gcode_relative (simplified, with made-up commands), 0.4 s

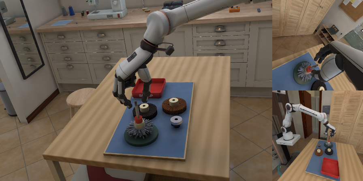R 758 -34 1043, 0 -1 -100, 93 37 -1, 38, tips 21 37 177, 34 96 178, 9 97 178, -14 57 94, -30 55 85. Camera 558 783 1558, 20 -85 -49, -98 -15 -14

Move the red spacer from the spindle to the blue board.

G91 G1 X-0.1 Y-0.2 Z-58.6 A0.0 B0.0 C0.0 S34.9
M100 (thumb) 0.1 3.7 0.6
M100 (index) 0.1 -1.3 -0.2
M100 (middle) 0.0 -2.1 0.0
